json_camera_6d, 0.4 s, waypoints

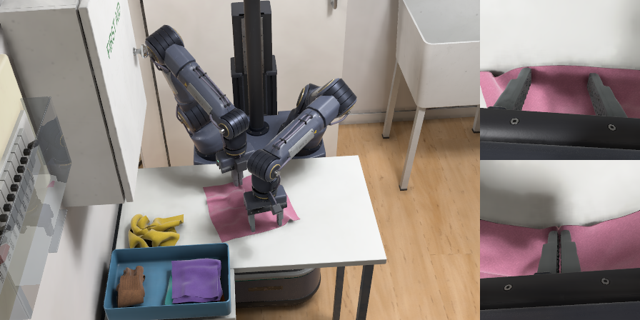R -7 65 1852, 5 75 66, 91 -31 27, 2. L 74 181 1715, 5 75 66, -97 19 -14, 67. Base. Camera 2169, -5 -75 -66
{"right": {"position": [-0.007, 0.065, 1.852], "rotation": [-0.404, -0.591, 0.698, 0.913, -0.305, 0.270], "gripper": 0.002}, "left": {"position": [0.074, 0.181, 1.715], "rotation": [0.231, 0.636, -0.736, -0.972, 0.190, -0.141], "gripper": 0.067}, "base": [0.000, 0.000, 0.000]}

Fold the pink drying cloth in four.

{"right": {"position": [-0.007, 0.067, 1.854], "rotation": [-0.405, -0.591, 0.698, 0.913, -0.305, 0.272], "gripper": 0.000}, "left": {"position": [0.075, 0.172, 1.708], "rotation": [0.231, 0.635, -0.737, -0.972, 0.190, -0.141], "gripper": 0.068}, "base": [0.000, 0.000, 0.000]}
